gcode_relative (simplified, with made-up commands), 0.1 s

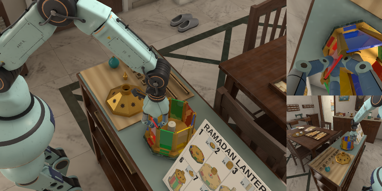R 405 -326 134, -2 0 -100, 100 -5 -2, 1, tips 0 -10 146, 6 5 146, -6 5 146. Base. Camera 29 -915 1052, 33 59 -74, 87 -50 -1

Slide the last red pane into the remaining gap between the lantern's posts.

G91 G1 X0.0 Y0.0 Z0.0 A0.0 B0.0 C0.0 S0.0
M100 (thumb) 0.0 -7.0 3.5
M100 (index) 4.5 3.5 2.5
M100 (middle) -5.0 4.5 3.0
